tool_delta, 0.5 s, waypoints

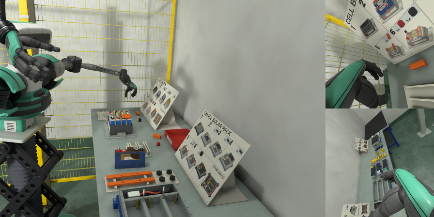R -318 131 750, 91 36 22, 6 41 -91, 96, tips 15 -12 123, 21 106 124, 4 106 125, -13 107 122, -28 104 102. L -216 559 1873, -28 91 31, -75 0 -66, 43, tips 14 -18 125, 24 -76 125, 6 -76 125, -10 -40 66, -22 -39 59. Base. Camera 700, 2 33 95, 100 -7 0

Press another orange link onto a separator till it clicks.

R500500500 L600474534522475536500t500500500i500500500m500500500r500500499l500500500 B500500500
